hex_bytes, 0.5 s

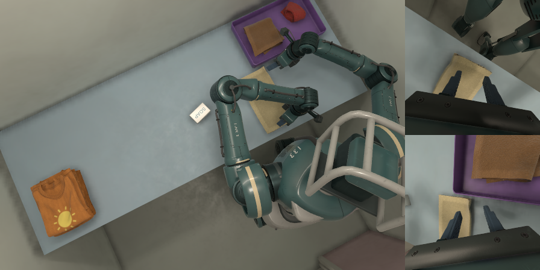R 305 1186 461, -36 93 -1, 67 27 70, 50. L 341 1187 226, -13 98 -14, -68 -19 -71, 50. Base. Camera 2061, 0 99 13, 100 0 0

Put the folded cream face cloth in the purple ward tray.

7B083D7777A07844208C96E2A1880796A95247E8C9800800800
